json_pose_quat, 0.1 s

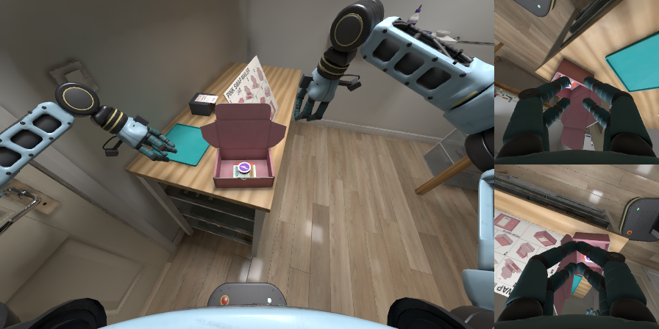R 557 -167 268, 21 12 -97, -98 -1 -21, 0, tips 19 -7 130, 19 6 131, -19 6 131, -19 -7 130. L 494 249 179, 12 -55 -83, 85 49 -20, 19, tips 18 17 131, 19 -17 131, -19 -18 131, -19 17 131. Base. Head 0 50. Camera 132 1 548, 64 0 -77, 0 -100 0
{"right": {"position": [0.557, -0.167, 0.268], "rotation": [0.118, -0.709, 0.694, -0.030], "gripper": 0.000, "thumb": [0.019, -0.007, 0.130], "index": [0.019, 0.006, 0.131], "middle": [-0.019, 0.006, 0.131], "ring": [-0.019, -0.007, 0.130]}, "left": {"position": [0.494, 0.249, 0.179], "rotation": [0.190, 0.453, 0.842, -0.222], "gripper": 0.019, "thumb": [0.018, 0.017, 0.131], "index": [0.019, -0.017, 0.131], "middle": [-0.019, -0.018, 0.131], "ring": [-0.019, 0.017, 0.131]}, "base": [0.000, 0.000, 0.000], "head": [-0.001, 0.871]}

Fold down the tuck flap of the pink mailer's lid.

{"right": {"position": [0.584, -0.106, 0.294], "rotation": [0.113, -0.708, 0.694, -0.064], "thumb": [0.019, -0.006, 0.129], "index": [0.019, 0.003, 0.129], "middle": [-0.019, 0.003, 0.129], "ring": [-0.019, -0.004, 0.129]}, "left": {"position": [0.553, 0.218, 0.191], "rotation": [0.238, 0.555, 0.758, -0.244], "thumb": [0.018, 0.017, 0.132], "index": [0.019, -0.018, 0.132], "middle": [-0.019, -0.017, 0.132]}}
